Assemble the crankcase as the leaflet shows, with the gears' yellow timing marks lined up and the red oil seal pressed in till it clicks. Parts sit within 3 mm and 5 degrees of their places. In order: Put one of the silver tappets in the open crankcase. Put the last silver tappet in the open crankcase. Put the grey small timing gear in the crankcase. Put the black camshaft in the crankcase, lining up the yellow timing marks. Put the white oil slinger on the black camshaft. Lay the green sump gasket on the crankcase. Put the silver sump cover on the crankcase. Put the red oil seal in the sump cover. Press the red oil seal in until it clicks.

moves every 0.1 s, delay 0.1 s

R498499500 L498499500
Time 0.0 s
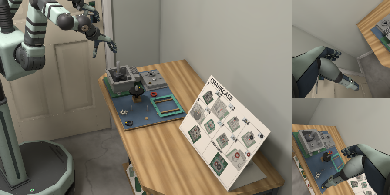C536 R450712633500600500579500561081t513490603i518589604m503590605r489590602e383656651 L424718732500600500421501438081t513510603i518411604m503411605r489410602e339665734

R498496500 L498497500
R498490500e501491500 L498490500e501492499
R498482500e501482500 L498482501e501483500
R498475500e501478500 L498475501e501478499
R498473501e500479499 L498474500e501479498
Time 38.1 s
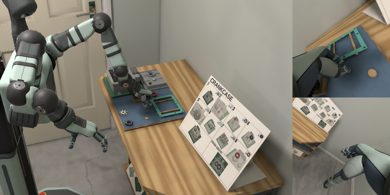C536 R455695462500600500600500506081t513490603i518589604m503590605r489590602e410638515 L503784629512598487421502439000t512469604i513453605m506463560r491466553e450676634

L502500496509500506500
L503501495508500506500
L505503492505500504500
L506507490502500502500
L505511491
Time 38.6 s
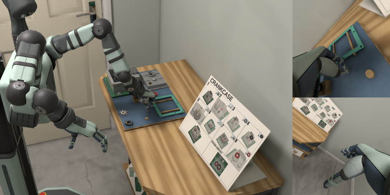C536 R455695461500600500600500506081t513490603i518589604m503590605r489590602e410638515 L504785627502600501421502439000t512469604i513453605m506463560r491466553e452678624

L504512493
L502507497
hold
L499499501
hold
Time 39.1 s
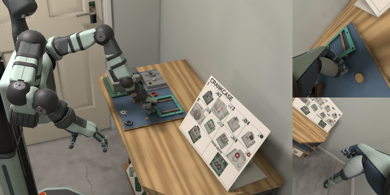C536 R456695462500600500600500506081t513490603i518589604m503590605r489590602e410638515 L507789623501600501421502439000t512468604i514454605m506463560r491466553e453683621

hold
Lt500501500i500498500
Lt500505500i499495500m499500501r500500501
Lt500507500i499492500m499500502r500500502
hold
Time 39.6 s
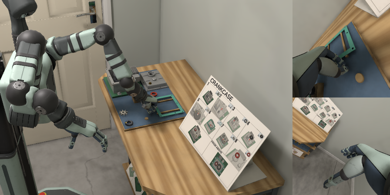C536 R455695462500600500600500506081t513490603i518589604m503590605r489590602e410638515 L507789623501600501421502439000t512469604i514453605m505463561r491466554e453683621

Lm500500501
hold
L497499504
L495499507
L494499509
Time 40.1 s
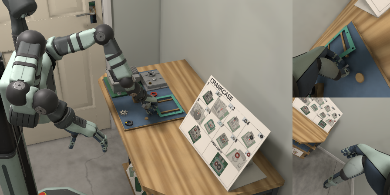C536 R455695462500600500600500506081t513490603i518589604m503590605r489590602e410638515 L506789624501600501421502439007t513474604i513447605m505463562r491466555e453683622

L494499508
L496499505
L498499502
hold
hold
L499501501500498500500t500498501i500502501
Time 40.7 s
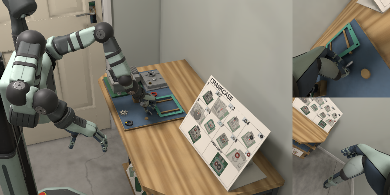C536 R455695462500600500600500506081t513490603i518589604m503590605r489590602e410638515 L504789627501600501421502439007t513474604i513447605m505463562r491466555e453682624

L499503501t500496501i500503501
L499502500499498500500t500496500i500504500
Lt500494500i501507500
L499501501500500500500t500494500i501507500
Lt500495500i501507499
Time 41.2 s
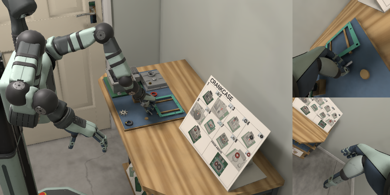C536 R455695462500600500600500506081t513490603i518589604m503590605r489590602e410638514 L505789627501600501423501436001t513470605i513450606m505463562r491466555e453682623

hold
Lt500496498i501507498m500500499r500500499
Lm500500498r500500498
Lm500500497
Lt501496499r500500498
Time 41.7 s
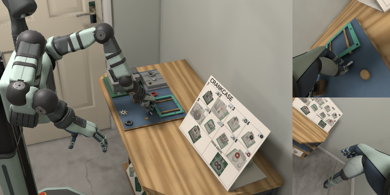C536 R455695462500600500600500506081t513490603i518589604m503590605r489590602e410638514 L505789627501600501423502437000t512468605i513453606m505463561r491466554e453682623

hold
hold
hold
hold
L498500500
hold
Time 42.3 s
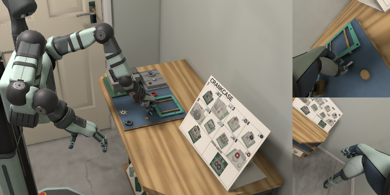C536 R455695462500600500600500506081t513490603i518589604m503590605r489590602e410638514 L505789627501600501423502437000t513468605i513453606m505463559r491466552e453682623

hold
L499499501
L499497501
L499496501
L499496501
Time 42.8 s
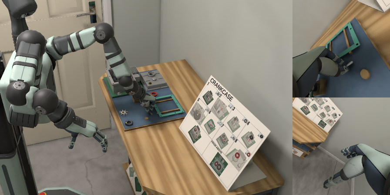C536 R455695462500600500600500506081t513490603i518589604m503590605r489590602e410638514 L504789627501600501422501437000t513469605i513454606m505463559r491466552e453682623

L499496501
hold
hold
hold
L499490501500498500500
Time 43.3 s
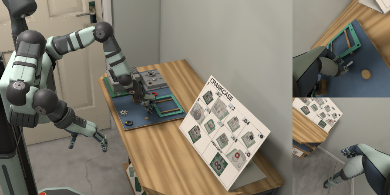C536 R455695462500600500600500506081t513490603i518589604m503590605r489590602e410638514 L504787627501600501422501437000t513469605i513454606m505463559r491466552e453681623

L499479501500495499500
L497467504499491499500
L493459507499486499500
L487456517499481499500
L481461526498478498500
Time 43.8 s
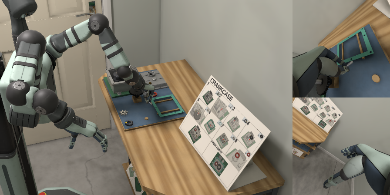C536 R455695462500600500600500506081t513490603i518589604m503590605r489590602e410638514 L503772629502600500434502425000t513469605i513454606m505463559r491466552e448672624

L475472536498475498500
L471484541499474498500
L469493544499474497500
L468498544499473497500
L468499544500473498500
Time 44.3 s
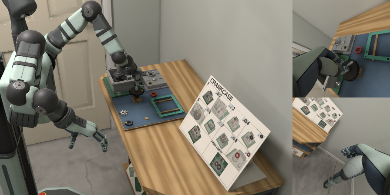C536 R455695462500600500600500506081t513490603i518589604m503590605r489590602e410638515 L489762649508600499475501403000t513469605i513454606m505463559r491466552e441662634

L468499544500473498500
L468499544500474497500
L469501543500476497500
L471508540501478498500
L475515535501481498500
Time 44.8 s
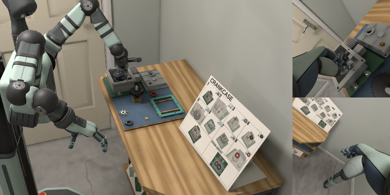C536 R455695462500600500600500506081t513490603i518589604m503590605r489590602e410638514 L472762672512599503522500403000t513469605i513454606m505463559r491466552e436661648

L484521523501486499500e507518518
L492523510500491499500
L497520502
L499515499
L499507499
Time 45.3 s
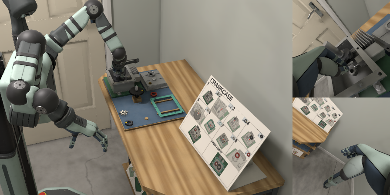C536 R456695462500600500600500506081t513490603i518589604m503590605r489590602e410638514 L467773680513599506540500409000t513469605i513454606m505463559r491466552e439669655

L499502500
hold
hold
L502500501
L504501501
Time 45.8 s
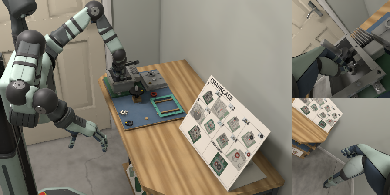C536 R455695462500600500600500506081t513490603i518589604m503590605r489590602e410638514 L467775680513599506540500408000t513469605i513454606m505463559r491466552e441671655

hold
hold
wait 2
L500499500500499500500
L501499501
L502500501
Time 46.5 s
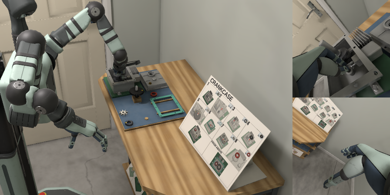C536 R455695462500600500600500506081t513490603i518589604m503590605r489590602e410638514 L468775680513599506541500409000t513469605i513454606m505463559r491466552e441671655

L503500501
L504499502
L504499502
L505500502
L506500502
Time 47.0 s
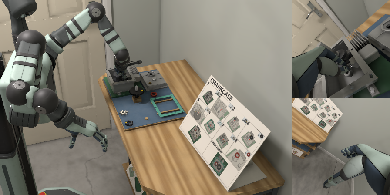C536 R455695462500600500600500506081t513490603i518589604m503590605r489590602e410638514 L470775681513599506541500409000t513469605i513454606m505463559r491466552e442672654

L505500502
hold
L500499501
hold
hold
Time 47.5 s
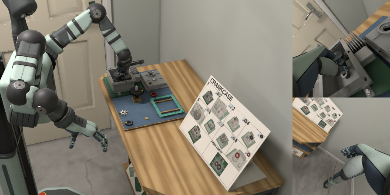C536 R455695462500600500600500506081t513490603i518589604m503590605r489590602e410638514 L473775682513599506541500409000t513469605i513454606m505463559r491466552e443673654

Li501503499m500500499
Lt500499500i500501500
Lt500501500i500499500m500500501
Lm500500501
Lt500501500
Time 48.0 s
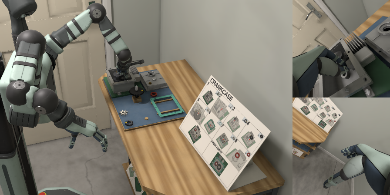C536 R455695462500600500600500506081t513490603i518589604m503590605r489590602e410638514 L473775682513599506541500409000t512469605i513452607m505463559r491466552e443673654

Lt500501500i499498500
Lt500503500i499495500
Lt501507499i499489499m500500501r500500501
Li498485498m500500502r500500502
Lt500503500i499493498
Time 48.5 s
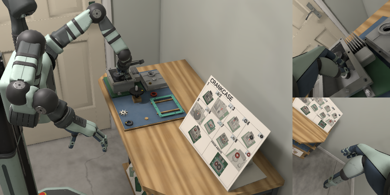C536 R455695462500600500600500506081t513490603i518589604m503590605r489590602e410638514 L473775682513599506541500409003t512473605i513451607m505463560r491466553e443673654

Lt500499500i500499500r500500502
Lm500500501
Lt500499500i500503500
hold
hold
